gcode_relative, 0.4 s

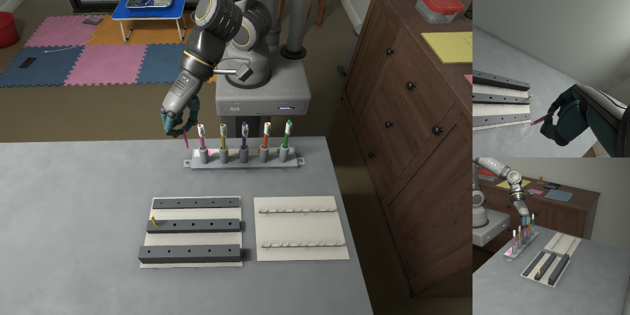R 451 -141 190, 7 -7 -100, 71 -70 10, 0, tips 15 31 90, 16 46 91, 5 37 58. Base. Camera 839 -30 602, -62 -1 -79, 0 100 -2

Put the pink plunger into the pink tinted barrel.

G91 G1 X-53.0 Y16.4 Z11.6 A-0.1 B-0.3 C4.4 S0.0
